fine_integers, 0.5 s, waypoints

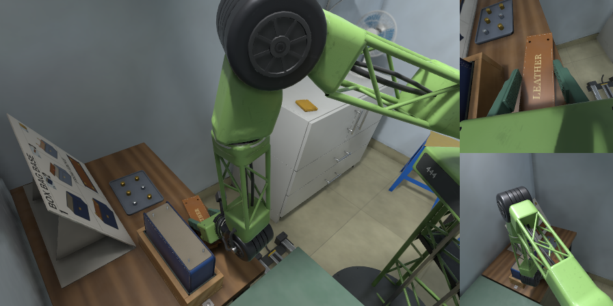R 785 -118 26, 45 -69 -57, -84 -55 0, 60. Base. Camera 810 445 730, -13 -77 -62, -99 8 9
78525,-11777,2594,21532,-11666,11256,6024,0,0,0

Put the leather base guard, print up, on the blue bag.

78533,-11781,2985,21535,-11665,11261,5000,6,9,2
